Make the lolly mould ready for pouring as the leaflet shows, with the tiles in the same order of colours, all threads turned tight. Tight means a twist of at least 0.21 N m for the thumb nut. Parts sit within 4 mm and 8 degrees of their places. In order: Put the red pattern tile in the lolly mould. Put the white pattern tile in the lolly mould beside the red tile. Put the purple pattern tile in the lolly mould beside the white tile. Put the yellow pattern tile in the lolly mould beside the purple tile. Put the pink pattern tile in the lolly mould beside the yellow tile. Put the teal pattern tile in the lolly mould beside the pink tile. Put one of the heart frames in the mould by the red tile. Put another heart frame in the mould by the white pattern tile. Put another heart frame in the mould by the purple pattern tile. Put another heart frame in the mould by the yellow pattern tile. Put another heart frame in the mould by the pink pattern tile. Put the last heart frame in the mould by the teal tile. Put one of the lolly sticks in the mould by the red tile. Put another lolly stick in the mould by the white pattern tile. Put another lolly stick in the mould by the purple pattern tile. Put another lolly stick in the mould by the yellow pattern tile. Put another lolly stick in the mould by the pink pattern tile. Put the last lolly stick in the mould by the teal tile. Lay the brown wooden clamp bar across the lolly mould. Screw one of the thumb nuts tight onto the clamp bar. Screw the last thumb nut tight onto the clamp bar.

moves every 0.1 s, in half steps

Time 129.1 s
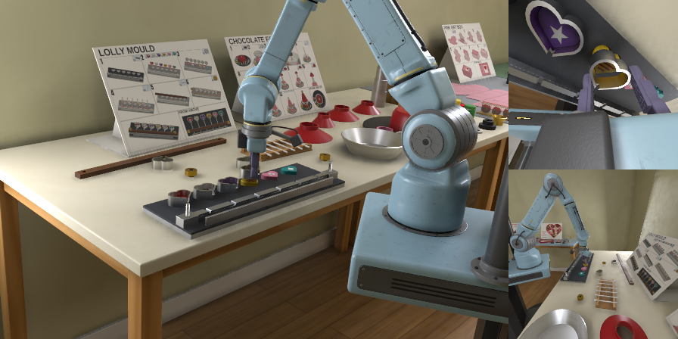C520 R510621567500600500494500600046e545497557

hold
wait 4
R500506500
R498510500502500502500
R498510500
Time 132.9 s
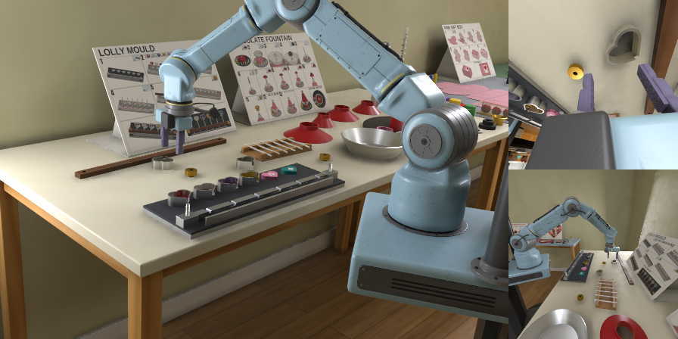C520 R463619592500600500436500577058e527525574

R479522510
R494512503
R498504502502500502500
hold
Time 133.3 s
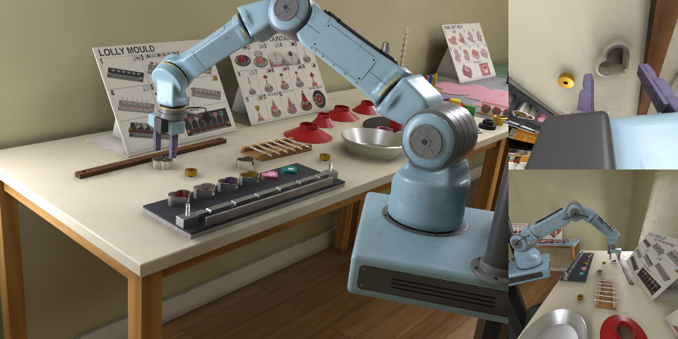C520 R458622595500600500433500574058e525529574

hold
hold
R500514502e499512510
R500528504500500498500
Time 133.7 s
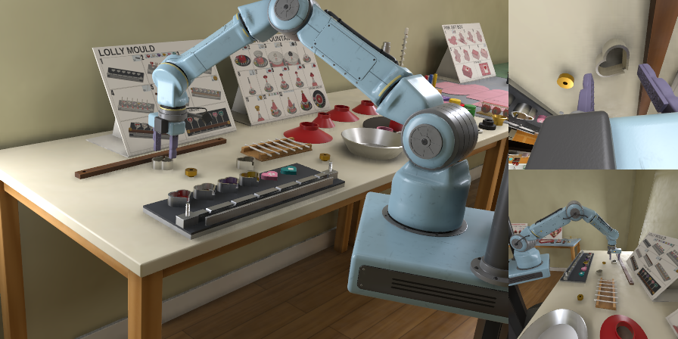C520 R458623595499600500433499574058e525529575

R500530504
R498522500
R498514502
R498508504
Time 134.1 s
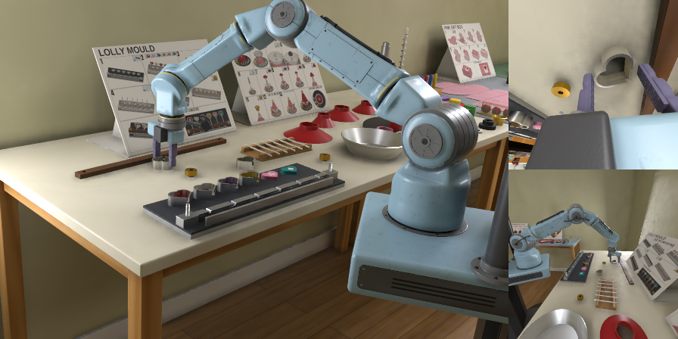C520 R458628595500600500433500574058e524533576

hold
R500500502
R500502500500500500483
hold
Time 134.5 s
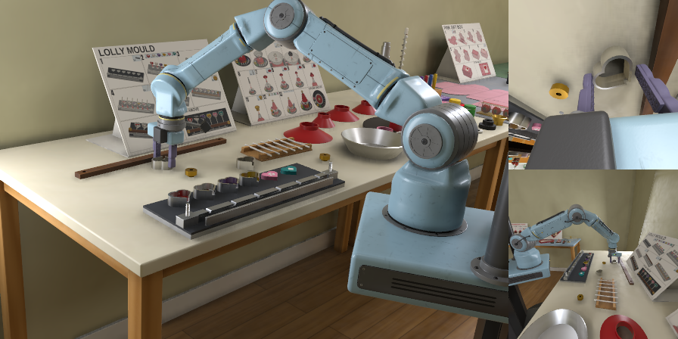C520 R458629596500600500433500574050e524534576

R500500500
hold
hold
R500500500500500500492
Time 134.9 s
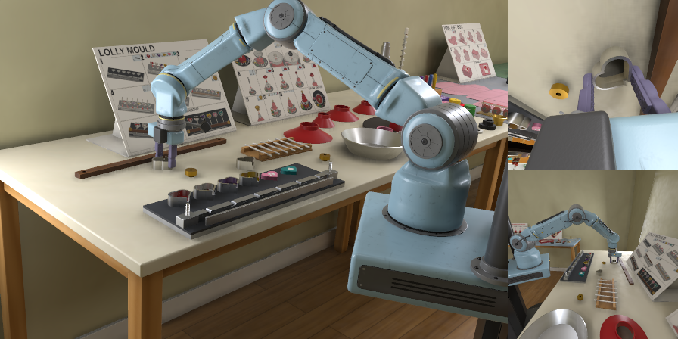C520 R458629596500600500433500574046e524534576

hold
hold
R500482500
R502464500500504500500
